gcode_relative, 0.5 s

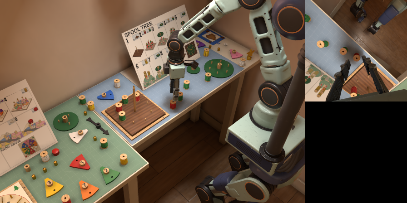R 429 132 93, -1 0 -100, -86 52 1, 46. Base. Camera -345 927 1125, 54 -46 -70, -65 -76 0

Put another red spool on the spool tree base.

G91 G1 X-1.0 Y2.0 Z-42.8 A-0.4 B0.3 C-0.5 S46.3
